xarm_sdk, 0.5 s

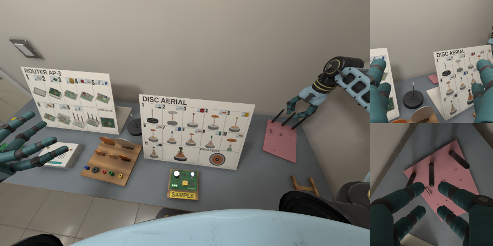R 445 -573 981, -4 8 -100, -91 -43 0, 16, tips 19 -16 131, 19 16 131, -19 16 131, -19 -16 131. L 339 301 1181, 71 -70 -7, -70 -71 7, 112, tips 19 66 131, 19 -66 131, -19 -66 131, -19 66 131. Base. Camera 124 -11 1457, 57 -8 -81, -14 -99 0
right.set_servo_cartesian([444.9, -573.0, 980.9, 180.0, 5.0, -64.8])
right.set_gripper_position(124)
right.move_thumb(18.7, -16.2, 131.2)
right.move_index(18.6, 16.2, 131.2)
right.move_middle(-18.6, 15.5, 130.9)
right.move_ring(-18.6, -16.0, 131.1)
left.set_servo_cartesian([339.1, 300.8, 1181.1, 137.2, -84.3, -1.9])
left.set_gripper_position(850)
left.move_thumb(18.6, 66.1, 131.0)
left.move_index(18.6, -66.1, 131.0)
left.move_middle(-18.6, -66.1, 131.0)
left.move_ring(-18.6, 66.1, 131.0)
base.move(0.0, 0.0, 0.0)

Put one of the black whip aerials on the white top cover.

right.set_servo_cartesian([445.1, -572.8, 967.9, 179.7, 4.9, -64.6])
right.set_gripper_position(42)
right.move_thumb(18.7, -11.2, 131.2)
right.move_index(18.6, 11.2, 131.2)
right.move_middle(-18.6, 10.5, 131.0)
right.move_ring(-18.6, -11.0, 131.1)
left.set_servo_cartesian([339.2, 300.6, 1181.1, 136.0, -84.3, -0.7])
